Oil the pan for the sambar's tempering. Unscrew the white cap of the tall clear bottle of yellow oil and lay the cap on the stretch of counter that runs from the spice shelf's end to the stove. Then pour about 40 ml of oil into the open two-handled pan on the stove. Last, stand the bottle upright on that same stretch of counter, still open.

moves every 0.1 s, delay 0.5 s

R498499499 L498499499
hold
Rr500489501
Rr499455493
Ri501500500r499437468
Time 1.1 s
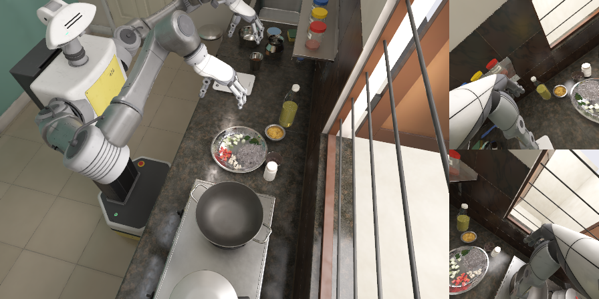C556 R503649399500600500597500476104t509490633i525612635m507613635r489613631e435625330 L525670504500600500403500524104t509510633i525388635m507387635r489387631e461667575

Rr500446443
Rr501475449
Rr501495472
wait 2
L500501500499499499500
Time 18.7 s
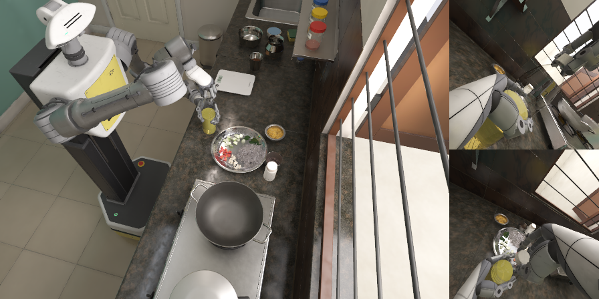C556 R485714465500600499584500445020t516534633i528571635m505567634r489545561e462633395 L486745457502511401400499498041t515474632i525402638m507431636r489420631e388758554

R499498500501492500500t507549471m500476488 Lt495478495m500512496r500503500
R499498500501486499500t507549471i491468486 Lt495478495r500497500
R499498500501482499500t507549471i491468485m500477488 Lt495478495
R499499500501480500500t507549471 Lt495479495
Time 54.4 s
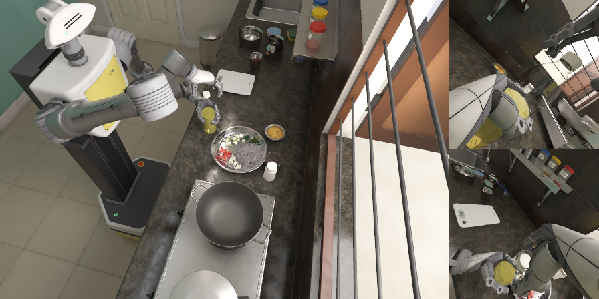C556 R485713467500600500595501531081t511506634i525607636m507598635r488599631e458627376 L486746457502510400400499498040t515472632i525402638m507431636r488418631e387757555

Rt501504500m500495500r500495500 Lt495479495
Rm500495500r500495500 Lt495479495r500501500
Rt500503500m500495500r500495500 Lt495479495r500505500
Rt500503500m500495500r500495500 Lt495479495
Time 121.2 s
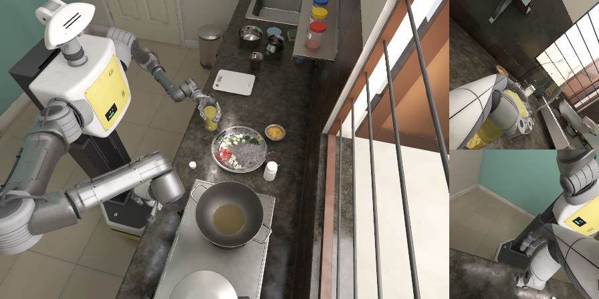C556 R441722342500600500412501548049t513518634i526583635m507583635r489543571e394640298 L488746461502509400400499498030t515471632i524419635m507432638r489424631e395748568

L499499501t503467489
Lt503467489
Lt503467489
L499499500t503467489
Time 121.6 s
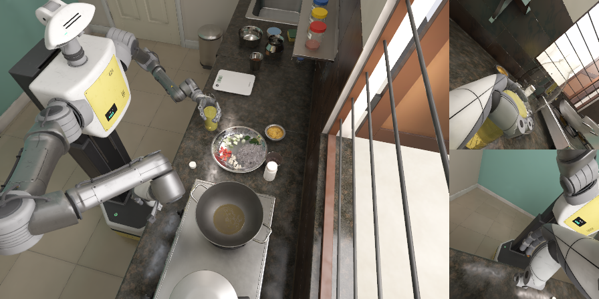C556 R442722342500600500412501548049t513518634i526583635m507583635r489543571e394640298 L488747461502509400400499498030t515471632i524419635m507432638r489424631e396748568

Lt503467489
L499499501t503467489
Lt503467489
Lt503467489
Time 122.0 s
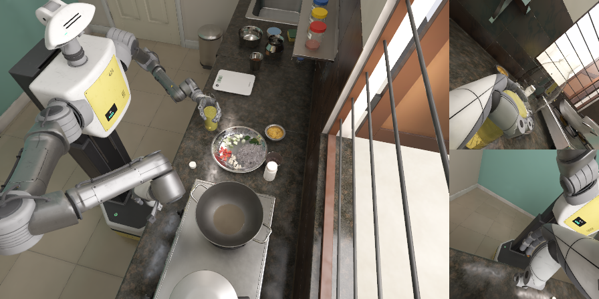C556 R442722342500600500412501548049t513518634i526583635m507583635r489543571e394640298 L488746461502509400400499498030t515471632i524419635m507432638r489424631e395748568

Lt503467489
Lt503471492m498519494r500503500
Lt501488498i500502500m499508498r500501500
Lt500500499i500499500m501500500r500500499
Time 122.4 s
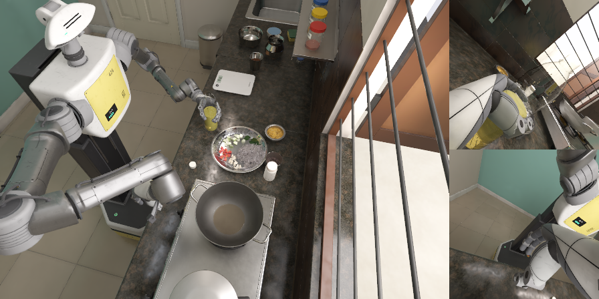C556 R442722342500600500412501548049t513518634i526583635m507583635r489543571e394640298 L488746461502509400400499498030t515471632i524419635m507432638r489424631e395748568

Lt500500499m501500500r500499500
Li500499500m500500499r500499500
Lt500498500i500499500m500500499r500499500
Lt500498500i500498500m500499499r500498500
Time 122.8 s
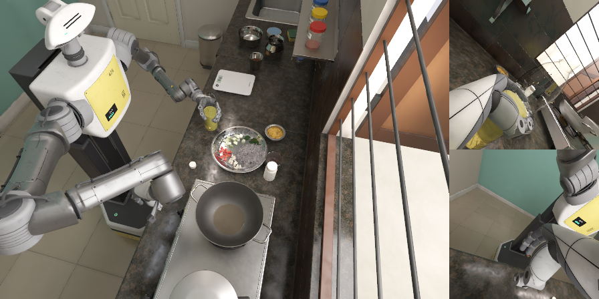C556 R442722342500600500412501548049t513518634i526583635m507583635r489543571e394640298 L488746461502509400400499498030t515471632i524419635m507432638r489424631e395748568

Lt499503501i500494500m500495499r500493500
Lt498509502i500490501m499489498r500489500
Lt497515502i501486501m499483497r500488500
Lt497519500i501484499m499482498r500489500
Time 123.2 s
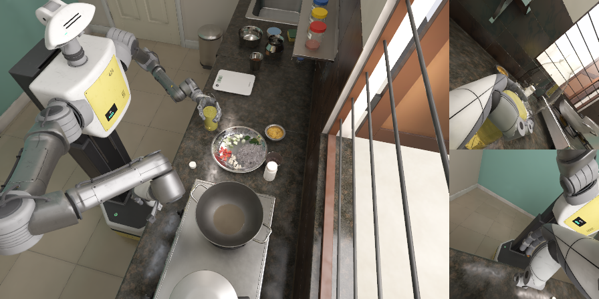C556 R442722342500600500412501548049t513518634i526583635m507583635r489543571e394640298 L488746461502509400400499498037t514476632i524417635m508429638r489422631e395748568

Lt498514500i501483498m500484500r500490501
Lt498510499i500483497m500488500r500489501
Lt499508500i500485497m500489500r500489500
Lt499509500m500490500r500489500
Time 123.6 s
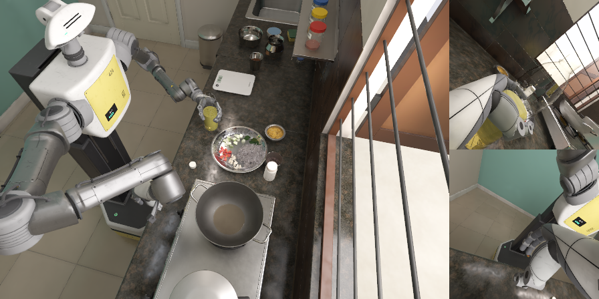C556 R442722342500600500412501548049t513518634i526583635m507583635r489543571e394640298 L488746461502509400400499498047t514480633i524410635m507424637r489416631e395747568

Lt499509499i500498499m500489500r500489500
Lt499505499i500504501m500491500
Li500505502
Li500506502
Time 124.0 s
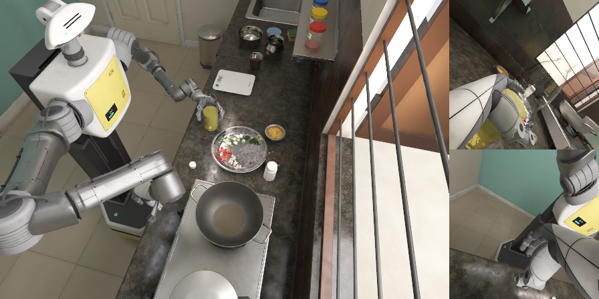C556 R442722342500600500412501548049t513518634i526583635m507583635r489543571e394640298 L488746461502509400400499498087t510499634i525388634m507403635r488401632e395747568

Li500508503
Li499508502
Li499508502
Li499507502
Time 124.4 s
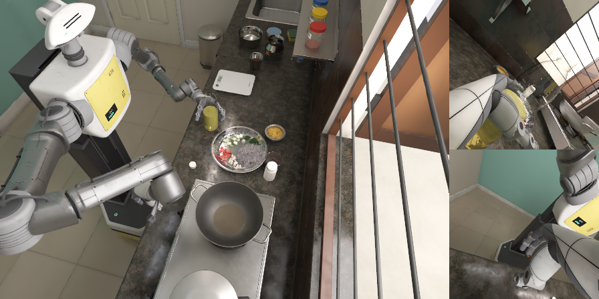C556 R442722342500600500412501548049t513518634i526583635m507583635r489543571e394640298 L488746461502509400400499498104t509509633i525381632m507389635r488388632e395747568

Li500506502
Li500505501
Li500504501
hold
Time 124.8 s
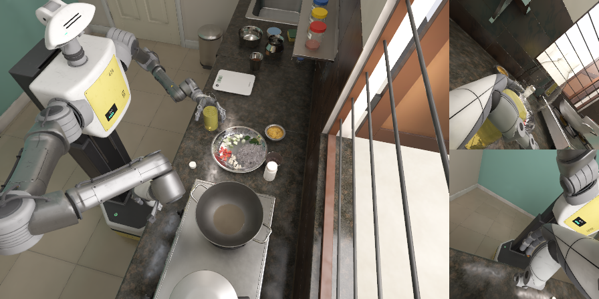C556 R442722342500600500412501548049t513518634i526583635m507583635r489543571e394640298 L488746461502509400400499498104t509510633i525389635m507387635r488387632e396747568

hold
hold
Li500499500
hold
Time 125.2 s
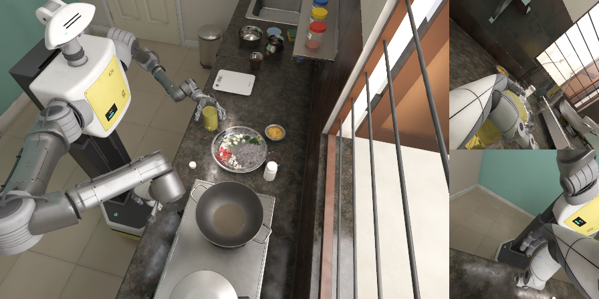C556 R442722342500600500412501548049t513518634i526583635m507583635r489543571e394640298 L488746461502510400400499498102t509510633i524397637m507387635r488387632e396747568

Li500498499
hold
Li500498499
hold
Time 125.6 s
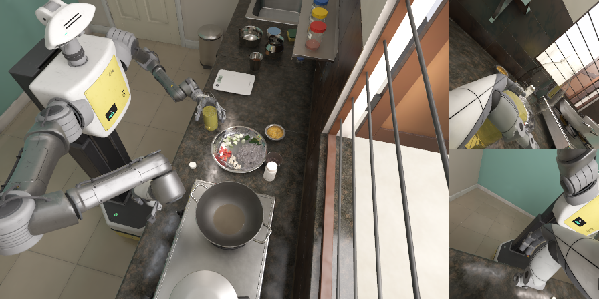C556 R442722342500600500412501548049t513518634i526583635m507583635r489543571e394640298 L488746461502510400400499498101t509510633i524399637m507387635r488387632e396747568

hold
Li500501500
Li500502501
hold
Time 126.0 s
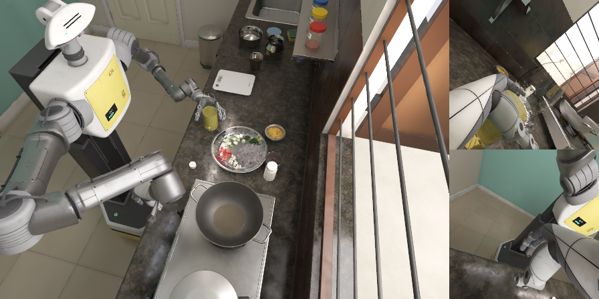C556 R442722342500600500412501548049t513518634i526583635m507583635r489543571e394640298 L488746461502510400400499498102t509510633i524397637m507387635r488387632e396747568

Li500503501
hold
hold
Li499500500
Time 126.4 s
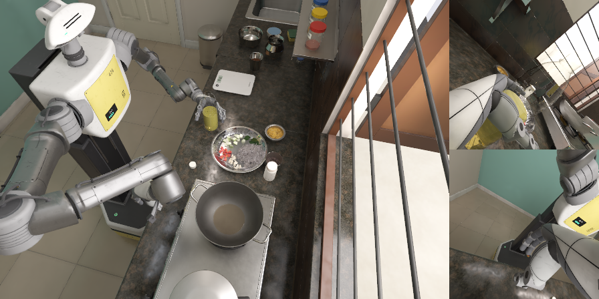C556 R442722342500600500412501548049t513518634i526583635m507583635r489543571e394640298 L488746461502509400400499498102t509510633i524395636m507387635r488387632e395747568

Li500499500
hold
hold
Li500499500
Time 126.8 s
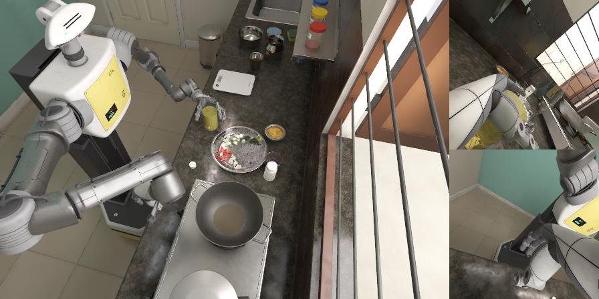C556 R442722342500600500412501548049t513518634i526583635m507583635r489543571e394640298 L488746461502509400400499498101t509510633i524398637m507387635r488387632e396747568

hold
hold
Li500499499
hold
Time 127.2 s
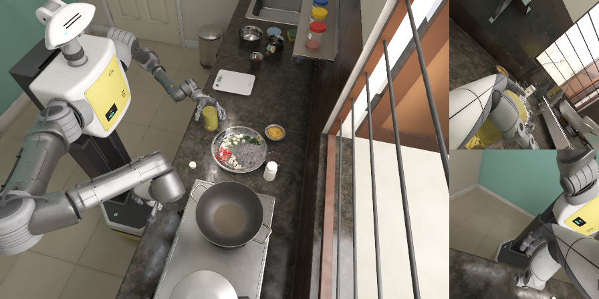C556 R442722342500600500412501548049t513518634i526583635m507583635r489543571e394640298 L488746461502510400400499498102t509510633i524397637m507387635r488387632e396747568

Li500498499
hold
hold
Li500501500
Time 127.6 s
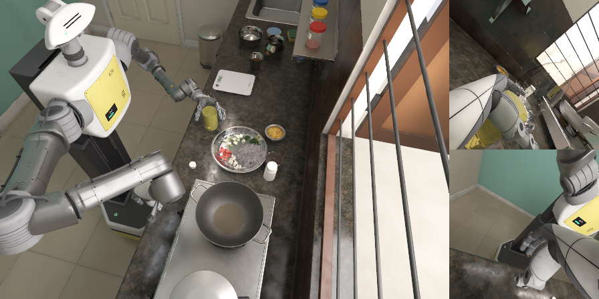C556 R442722342500600500412501548049t513518634i526583635m507583635r489543571e394640298 L488746461502510400400499498102t509510633i524395637m507387635r488387632e396747568

Li500502501
L499500499i500503501
L499500498i500503501
hold
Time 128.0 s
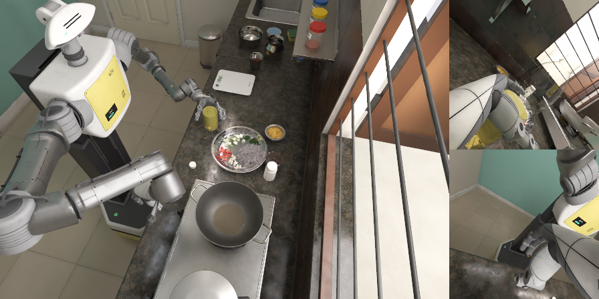C556 R442722342500600500412501548049t513518634i526583635m507583635r489543571e394640298 L488746461502509400400499498103t509510633i524394636m507387635r488387632e396747568

L499499500i500502500
hold
hold
L499500504
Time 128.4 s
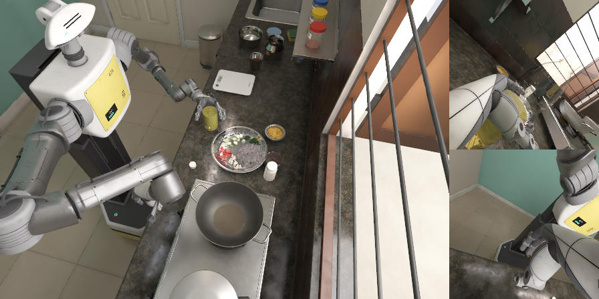C556 R442722342500600500412501548049t513518634i526583635m507583635r489543571e394640298 L488746461502509400400499498103t509510633i524395637m507387635r488387632e396748568

L499500508
L499498515
L498496522
L498494532
